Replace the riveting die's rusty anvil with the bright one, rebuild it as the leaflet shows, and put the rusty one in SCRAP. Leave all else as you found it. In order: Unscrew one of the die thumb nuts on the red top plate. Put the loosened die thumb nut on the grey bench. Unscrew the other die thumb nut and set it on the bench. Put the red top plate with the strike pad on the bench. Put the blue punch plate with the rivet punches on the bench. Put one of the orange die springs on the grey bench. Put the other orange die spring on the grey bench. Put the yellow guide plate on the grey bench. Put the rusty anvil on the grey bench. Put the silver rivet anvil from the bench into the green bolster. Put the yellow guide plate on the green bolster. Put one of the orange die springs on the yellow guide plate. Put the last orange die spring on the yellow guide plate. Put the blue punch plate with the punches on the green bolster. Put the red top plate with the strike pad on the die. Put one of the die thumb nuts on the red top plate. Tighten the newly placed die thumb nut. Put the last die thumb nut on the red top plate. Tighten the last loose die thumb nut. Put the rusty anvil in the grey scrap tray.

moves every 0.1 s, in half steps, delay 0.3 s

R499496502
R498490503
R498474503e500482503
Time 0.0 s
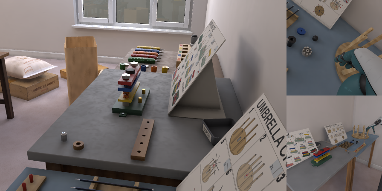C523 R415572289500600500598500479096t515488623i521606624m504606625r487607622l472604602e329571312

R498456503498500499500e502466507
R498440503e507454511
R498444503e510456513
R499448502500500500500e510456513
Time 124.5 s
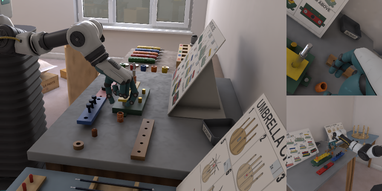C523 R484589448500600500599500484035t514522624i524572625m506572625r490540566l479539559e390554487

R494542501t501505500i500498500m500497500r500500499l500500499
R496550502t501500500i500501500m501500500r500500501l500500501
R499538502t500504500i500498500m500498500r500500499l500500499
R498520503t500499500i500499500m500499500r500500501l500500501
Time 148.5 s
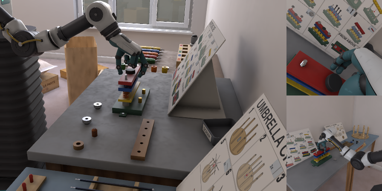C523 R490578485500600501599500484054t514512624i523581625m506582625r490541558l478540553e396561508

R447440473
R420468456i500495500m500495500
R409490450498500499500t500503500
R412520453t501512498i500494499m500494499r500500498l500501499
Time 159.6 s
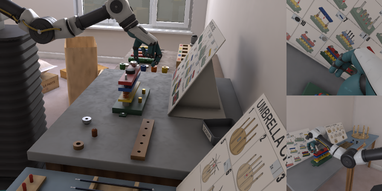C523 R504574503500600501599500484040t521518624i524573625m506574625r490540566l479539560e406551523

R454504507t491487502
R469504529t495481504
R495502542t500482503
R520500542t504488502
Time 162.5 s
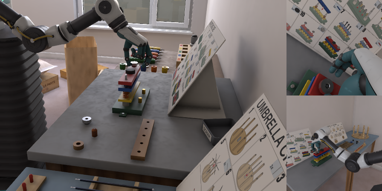C523 R495575500500600500599500484040t512519624i524573625m506574625r490540566l479539560e401559520

R528496481t501512499
R506496467t499509499
R482494465t498501500
R464496471t497497500
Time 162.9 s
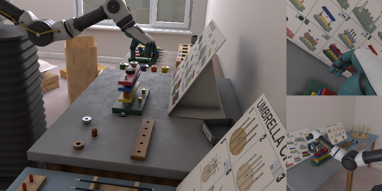C523 R502575505500600500599500484042t517517625i524573625m506574625r490540566l479539560e405553524

R454498487t496492501
R452502503t495487502
R466502524t498483502
R486502537t501485502
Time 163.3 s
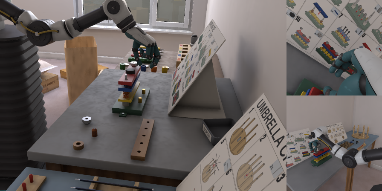C523 R502574499500600500599500484028t519530623i524573625m506574625r490540566l479539560e404553520

R513498541t502494501
R530498537t502501500
R541496520t502505500
R540496501t502510499
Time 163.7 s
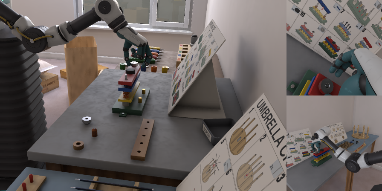C523 R495575501501600500599499484042t512517624i524573625m506574625r490540566l479539560e400559521

R526494480t501511499
R507496465t499509499
R483496463
R462498467t496501500
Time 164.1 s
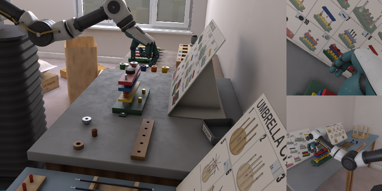C523 R503575505500600500599500484043t517515625i524573625m506574625r490540566l479539560e405553524

R450498483t495496501
R448500502t495490502
R463502524t498487502
R487500538t501488501
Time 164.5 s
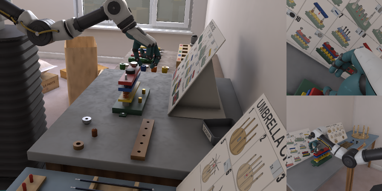C523 R502574498501600500599499483027t518531623i524573625m506574625r490540566l479539560e405553520

R513498544t502492500
R531498538
R542498518t503501500
R544496499t503505500
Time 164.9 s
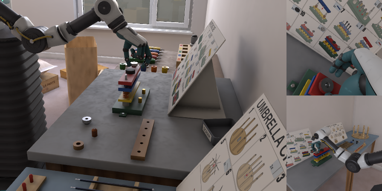C523 R495575500501600500599500484037t512521624i524573625m506574625r490540566l479539560e400559521

R527494478t501507500
R506496467t500506500
R480496461t497505500
R459498468
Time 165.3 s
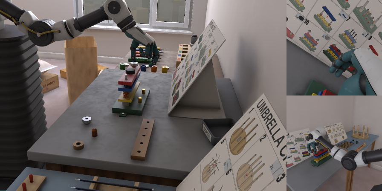C523 R503575505500600500599500484044t516514624i524573625m506574625r490540566l479539560e406552524

R446498478t493497501
R446502498t492489502
R457506519t491481503
R471504533t492470505
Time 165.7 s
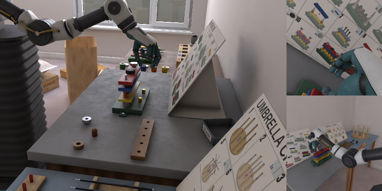C523 R503575499501600501599500484030t521528623i524573625m506574625r490540566l479539560e405553520

R472500532t494461507
R467498522t498454507
R466498517t501447507
Rt502440506
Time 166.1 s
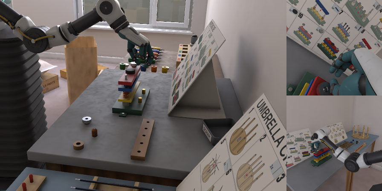C523 R497575500502600500599498483010t512548617i524573625m506574625r490540566l479539560e401559520

Rt504437506
Rt509438506
Rt513438505
R470500515t517439505
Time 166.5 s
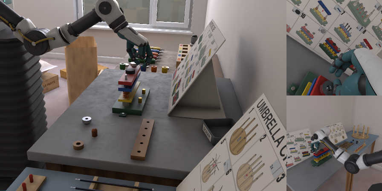C523 R496575501502600500599498484008t508550615i524573625m506574625r490540566l479539560e399561521

Rt519439505
Rt518440504
Rt518440504
R492492504500500500500t517443505i500497500m500497500
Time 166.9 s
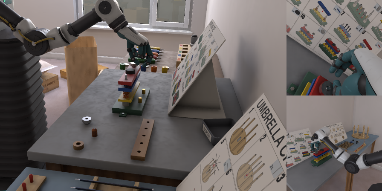C523 R496574500502600499599498484010t508548617i524573625m506574625r490540566l479539560e399561521

Rt516443505
Rt514447503
Rt513449502
Rt512450502
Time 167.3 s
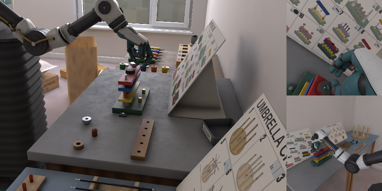C523 R497574499503600499599497484013t512545620i524573625m506573625r490540566l479539560e400560520

Rt512448502i500502500m500502500
R492494507t511448501i500503500m500503500
R507490495t510448501
R505488494t509452500
R498484499t507458499
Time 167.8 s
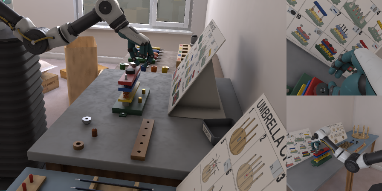C523 R497574498504600498599496484014t514542621i524571625m506571625r490540566l479539560e400560520

R499486504t507482497
R505482497t496517501
R505476497t494525502
R501464498t495522501
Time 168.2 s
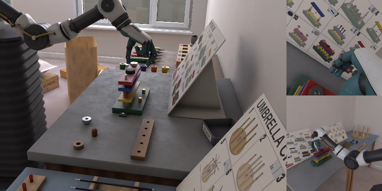C523 R499572497503600499599497484062t522496623i524573625m506574625r490540566l479539560e403555518

R496466502t496511500
R495482503498500499500
R496492502
hold
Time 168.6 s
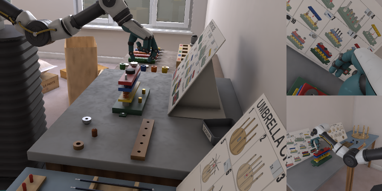C523 R500567496502600499599498484043t518515625i524573625m506574625r490540566l479539560e405552518

Rt500501500
hold
R495498506500490500500
R483502515502464501500
R473506522500442503500
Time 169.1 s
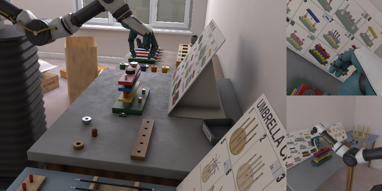C523 R500565496503600499599497484039t515520625i524573625m506574625r490540566l479539560e405552518

R470506525500434503500
R473508524500438503500
R477516520502450501500
R483524515502466501500
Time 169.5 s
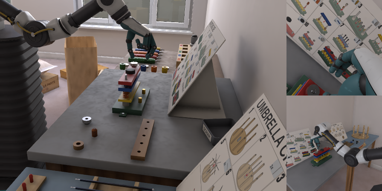C523 R498566498502600500600498501038t515520625i524573625m506574625r490540566l479539560e404553515

R491532508
R496530505t500510500i500491500m500491500
R498516503t500513500i500489500m500488500
Ri500489500m500489500
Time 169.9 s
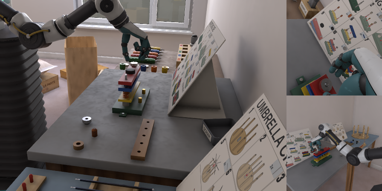C523 R493570502500600500591500542038t515520625i524573625m506574625r490540566l479539560e402554510

Rt500506498i500499499m500499499r500500499
Rt501516494i499496498m500495497r500500497l500500498
Rt503527489i498491496m500490494
Rt503528488i498489496m500488494r500500497l501500497
